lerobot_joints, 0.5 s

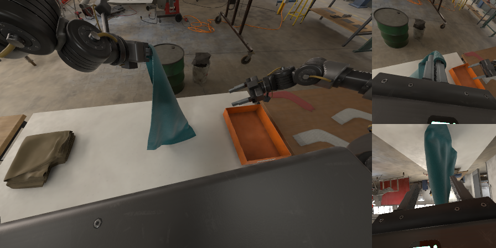R joints 87 74 -104 105 -31 32 49, 496 -332 330, 22 79 -57, -98 19 -10, 70. L joints 97 26 -71 124 -70 -36 -31, 567 19 550, 71 -54 -45, -56 -82 11, 3. Torso joints 916. Base. Head -12 58. Camera 117 -14 777, 52 -11 -85, -21 -98 0
{"right_j1.pos": 87.5, "right_j2.pos": 74.4, "right_j3.pos": -103.6, "right_j4.pos": 104.8, "right_j5.pos": -31.1, "right_j6.pos": 32.2, "right_j7.pos": 49.5, "right_grip.pos": 64, "left_j1.pos": 97.3, "left_j2.pos": 26.4, "left_j3.pos": -70.6, "left_j4.pos": 123.7, "left_j5.pos": -70.4, "left_j6.pos": -35.9, "left_j7.pos": -31.1, "left_grip.pos": 2, "t1.pos": 915.7, "forward.pos": 0.0, "left.pos": 0.0, "turn_left.pos": 0.0, "pan.pos": -12.0, "tilt.pos": 57.9}

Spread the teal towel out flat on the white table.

{"right_j1.pos": 83.6, "right_j2.pos": 74.2, "right_j3.pos": -102.6, "right_j4.pos": 104.7, "right_j5.pos": -23.8, "right_j6.pos": 34.8, "right_j7.pos": 52.5, "right_grip.pos": 64, "left_j1.pos": 108.4, "left_j2.pos": 28.2, "left_j3.pos": -68.4, "left_j4.pos": 117.7, "left_j5.pos": -70.2, "left_j6.pos": -23.6, "left_j7.pos": -28.9, "left_grip.pos": 0, "t1.pos": 916.2, "forward.pos": 0.0, "left.pos": 0.0, "turn_left.pos": 0.0, "pan.pos": -11.9, "tilt.pos": 57.9}
